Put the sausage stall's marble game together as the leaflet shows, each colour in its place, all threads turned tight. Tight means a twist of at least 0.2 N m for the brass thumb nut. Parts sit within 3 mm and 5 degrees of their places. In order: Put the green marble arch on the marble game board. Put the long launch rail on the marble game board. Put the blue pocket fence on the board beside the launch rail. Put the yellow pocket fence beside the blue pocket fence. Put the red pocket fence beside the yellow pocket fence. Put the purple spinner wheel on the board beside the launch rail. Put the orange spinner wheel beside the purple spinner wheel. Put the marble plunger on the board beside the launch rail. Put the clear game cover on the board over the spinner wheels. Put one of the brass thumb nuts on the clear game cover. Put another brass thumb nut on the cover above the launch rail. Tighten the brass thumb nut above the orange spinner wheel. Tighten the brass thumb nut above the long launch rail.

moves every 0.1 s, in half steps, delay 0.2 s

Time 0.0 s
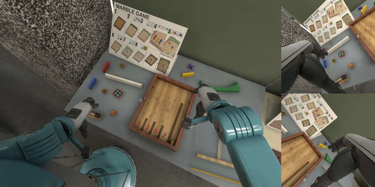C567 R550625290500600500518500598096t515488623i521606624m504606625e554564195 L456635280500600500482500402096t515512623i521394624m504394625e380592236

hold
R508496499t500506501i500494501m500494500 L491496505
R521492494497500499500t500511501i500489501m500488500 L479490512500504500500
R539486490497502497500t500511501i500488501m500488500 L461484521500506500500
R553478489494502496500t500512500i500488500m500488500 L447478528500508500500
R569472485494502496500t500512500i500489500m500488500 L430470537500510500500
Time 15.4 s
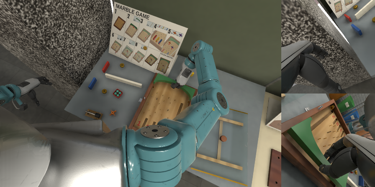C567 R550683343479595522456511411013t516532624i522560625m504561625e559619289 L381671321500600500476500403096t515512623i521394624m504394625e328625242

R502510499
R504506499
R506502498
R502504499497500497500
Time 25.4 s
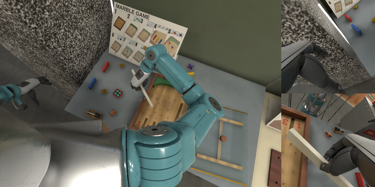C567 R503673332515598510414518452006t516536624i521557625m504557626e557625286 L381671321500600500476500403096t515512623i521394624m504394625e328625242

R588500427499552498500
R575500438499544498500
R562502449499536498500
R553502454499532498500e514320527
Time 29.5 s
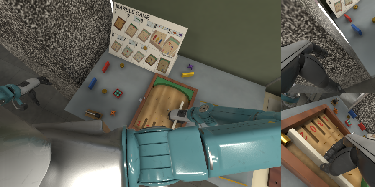C567 R547691292512599499408511538006t515536624i521557625m504557626e583578259 L381671321500600500476500403096t515512623i521394624m504394625e328625242

R502504499501500502500
hold
R500504500
hold
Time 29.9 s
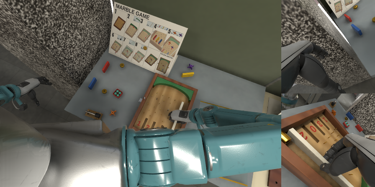C567 R548692292506600501408505538006t515536624i521557625m504557626e583579257 L381671321500600500476500403096t515512623i521394624m504394625e328625242

Rt501517494i500489496
Rt500508498i500495499m500497499
R500506500t500499500i500501500m500501500
hold
Rt500499500i500502500m500502500
R500500500t500499500i500502500m500502500
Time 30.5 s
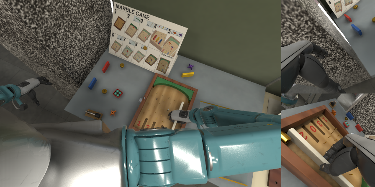C567 R547692292506600501408505538009t515534625i521558626m504558626e583579257 L381671321500600500476500403096t515512623i521394624m504394625e328625242

R500496500t500497500i500504500m500504500
R500484500t500493500i500506500m500507500
R500470500t500495500i500505500
R482458509499500503500t500498500
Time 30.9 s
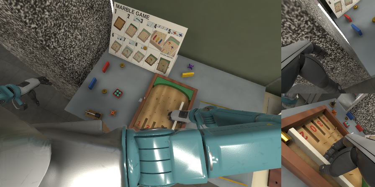C567 R547692292506600501408506538012t515532625i521560625m504560626e583580257 L381671321500600500476500403096t515512623i521394624m504394625e328625242

R459454522497498503500m500501499
R437466532495500504500
R424484537496500506500e499522522
R414494538496500506500e500552513 Le500498500
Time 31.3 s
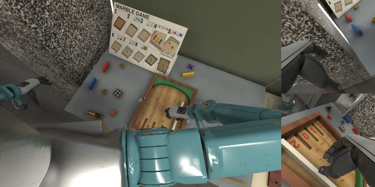C567 R542684295505600500407505537022t515528625i521565625m504566626e583574258 L381671321500600500476500403096t515512623i521394624m504394625e328625242

R407496543494500507500
R403498549496500506500
R397500556496502506500
R388500559494502507500
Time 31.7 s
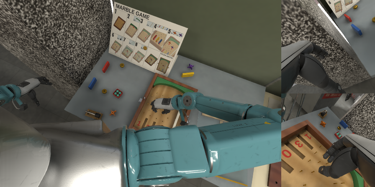C567 R523682304501600496407502537022t515528625i521565625m504566625e583583260 L381671321500600500476500403096t515512623i521394624m504394625e328625242

R382500561494500507500
R379500560494500507500
R377500559494500507500
R377500559494500507500
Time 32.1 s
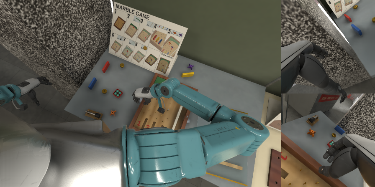C567 R500682316496600492407500537022t515528625i521565625m504566625e575611264 L381671321500600500476500403096t515512623i521394624m504394625e328625242

R377500559494500507500
R377500559495500508500
R377500559495500508500
R379500558495500508500
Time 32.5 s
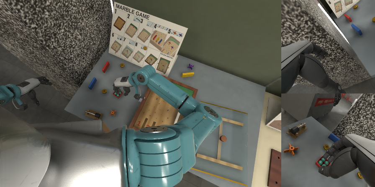C567 R477683327492599487407498537022t515528625i521565625m504566625e556630278 L381671321500600500476500403096t515512623i521394624m504394625e328625242

R382500557496500506500
R386500555496500506500
R399502550496500506500
R415508542498502505500
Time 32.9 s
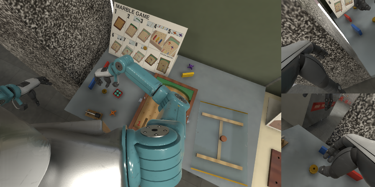C567 R448683341487597482407494537022t515528625i521565625m504566625e533636293 L381671321500600500476500403096t515512623i521394624m504394625e328625242

R440514529500502504500
R464520518500500504500
R485518510
hold
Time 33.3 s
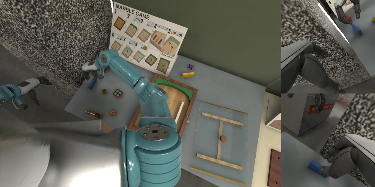C567 R432684349484596479407492537022t515528625i521565625m504566625e513635301 L381671321500600500476500403096t515512623i521394624m504394625e328625242

hold
hold
hold
R500512500500502500500t500498500i500501500m500501500
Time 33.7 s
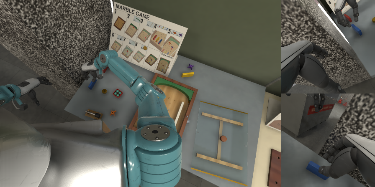C567 R431686350483596479407492537022t515528625i521565625m504566625e510634302 L381671321500600500476500403096t515512623i521394624m504394625e328625242

R500524500
R500532500
R502534499
R502530499
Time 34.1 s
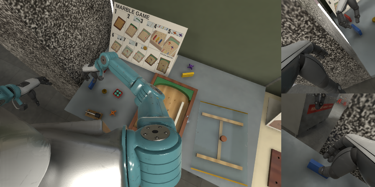C567 R431689350483596479408492538023t515527625i521566625m504566625e510635301 L381671321500600500476500403096t515512623i521394624m504394625e328625242

R502522499
R500512500
hold
hold
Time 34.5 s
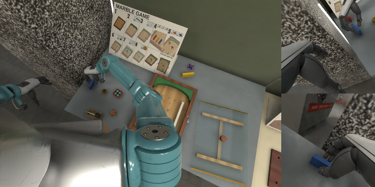C567 R431695350483596479408491538024t515527625i521566625m504567625e508636300 L381671321500600500476500403096t515512623i521394624m504394625e328625242

hold
Rt500507500i500495500m500495500
hold
Ri500494500
Rt500506500i500494500m500495500
Rt500506500i500494500m500495500
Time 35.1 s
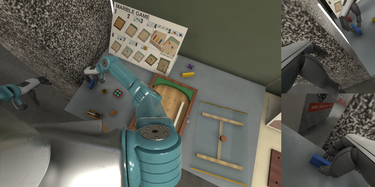C567 R431695350483596479408491538017t515531625i521563626m504563625e507636300 L381671321500600500476500403096t515512623i521394624m504394625e328625242

Rt500506500i500494500m500495500
Rt500503499i500498499m500499500
Rt501509497i500494498m501498499
Rt502516494i499490496m501496498
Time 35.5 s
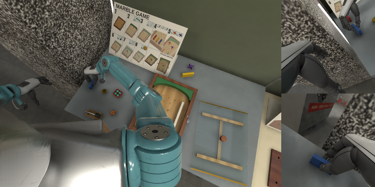C567 R431695350483596479408491538008t515535626i521559626m504559626e507636300 L381671321500600500476500403096t515512623i521394624m504394625e328625242

Rt502521492i499487495m501494497
R500490500
R500472500i499486495m500493497
R504450505
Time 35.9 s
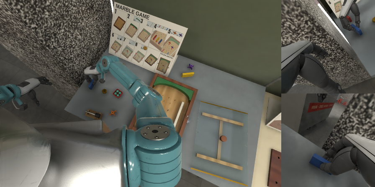C567 R431695350483596479408492538007t515536625i521558626m504559626e507636300 L381671321500600500476500403096t515512623i521394624m504394625e328625242

R510432515
R529434538
R556456569
R584478560
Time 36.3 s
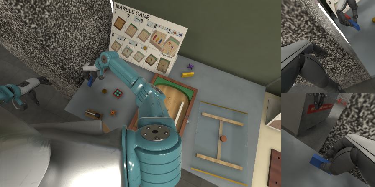C567 R432688350483596479408492538006t515537625i521558626m504559625e511634302 L381671321500600500476500403096t515512623i521394624m504394625e328625242

R606492514501500502500
R613500460e614520455
R608502423503502503500e629522428
R599502405504502505500
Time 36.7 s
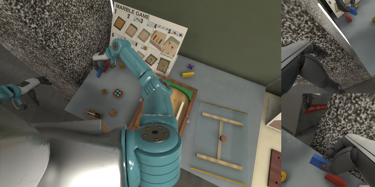C567 R448679360482596480408491538006t515537625i521558626m504559625e519631304 L381672321500600500476500403096t515512623i521394624m504394625e328625242

R596500398
R596500396501500504500
R595502399504502505500
R595502399502502506500
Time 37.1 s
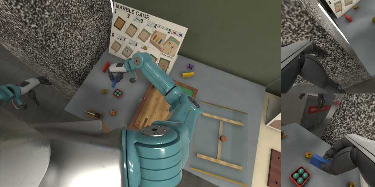C567 R470680342480596483409488539006t515537625i521558626m504559625e546634287 L381671321500600500476500403096t515512623i521394624m504394625e328625242

R595502399502500506500
R597502400504500505500
R597502400504502505500
R583500414e562388449
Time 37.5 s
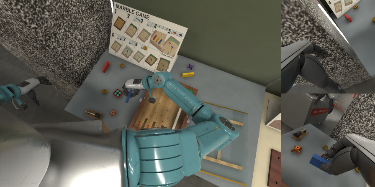C567 R490680320476596486410484539006t515537625i521558626m504559625e567624265 L381671321500600500476500403096t515512623i521394624m504394625e328625242

R557500440501500504500e537414478
R539502462e520442490
R535502468
R534502466500500500500
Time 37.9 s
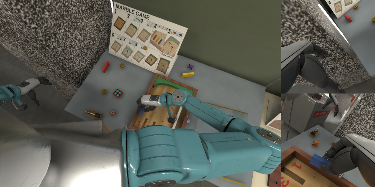C567 R506679303473596489410480539006t515537625i521558626m504559625e580603254 L381671321500600500476500403096t515512623i521394624m504394625e328625242

R532502465501500502500
R533502462e505482462
R542502457503502501500e497506422
R548504450503502501500e487522396
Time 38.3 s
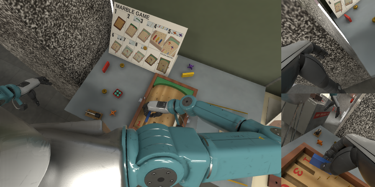C567 R513680296472595489411478540006t515537625i521558626m504559625e582594252 L381671321500600500476500403096t515512623i521394624m504394625e328625242

R551506449e477528393
R549518450501500502500e468536403
R546530453501500502500e463542418
R529534468e468542448
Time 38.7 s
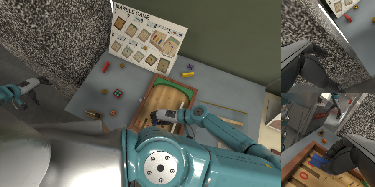C567 R521680287471595491411476540006t515537625i521558626m504559625e580597232 L381671321500600500476500403096t515512623i521394624m504394625e328625242

R512532487500500500500e476540475
R502520499
Rt503519493
hold
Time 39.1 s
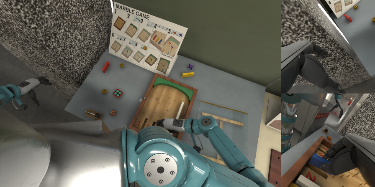C567 R528687279470595492412475540006t515537625i521558626m504559625e573606220 L381671321500600500476500403096t515512623i521394624m504394625e328625242

R499500498
hold
R500502500501502502500
R503508501501506504500
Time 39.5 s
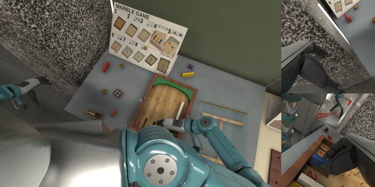C567 R528688279470595492412475540006t515536625i521558626m504558625e572607220 L381671321500600500476500403096t515512623i521394624m504394625e328625242

R502512499501508504500
R502512499
R502510499499502503500
R506506498
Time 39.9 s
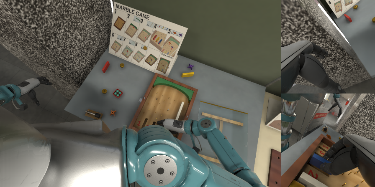C567 R529689279468594494414473543006t515536625i521558626m504558625e571608219 L381671321500600500476500403096t515512623i521394624m504394625e328625242

R503504497495500498500
R497504499489500489500
R492504501485498482500
R491508503483498478500
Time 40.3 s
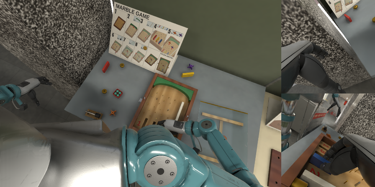C567 R529690279467594493414473544006t515536625i521558626m504558625e571609219 L381671321500600500476500403096t515512623i521394624m504394625e328625242

R491510503484500480500
R494512502491500486500
R496508501
R498504501499500498500
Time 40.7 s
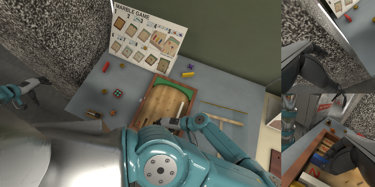C567 R528691280479596483412488545006t515536625i521558626m504558625e576604227 L381671321500600500476500403096t515512623i521394624m504394625e328625242

hold
hold
R500504500t502515495i499489496m500494498
R500506500t501506498i500496498m500498499
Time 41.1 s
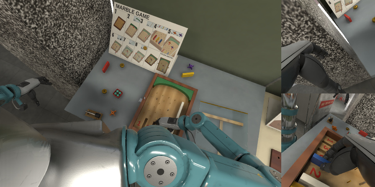C567 R528692279483596480411494545006t515536625i521558626m504558625e577603229 L381671321500600500476500403096t515512623i521394624m504394625e328625242

Rt500499500i500501500m500501500
R500504500t500499500
R501500502t500499500i500502500m500502500
R501496502t500498500i500502500m500503500
R500482500t500495500i500506500m500505500
